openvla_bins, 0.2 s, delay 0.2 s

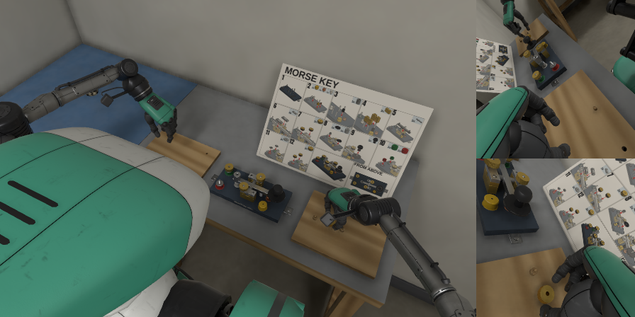R 251 159 912, -1 65 76, -22 -75 63, 20, tips 15 22 125, 15 71 126, 6 43 74, -10 40 66, -21 39 59. L -229 -67 1041, -1 64 77, -87 -39 31, 15, tips 15 -25 124, 15 -68 126, 6 -43 74, -10 -40 66, -21 -39 59. Base. Camera 849, 1 -64 -77

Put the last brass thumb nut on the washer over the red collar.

128 128 128 128 128 128 53 128 128 128 128 128 128 128 128 128 128 128 128 128 128 128 128 128 128 128 128 128 40 128 128 128 128 128 128 128 128 128 128 128 128 128 128 128 128 128 128
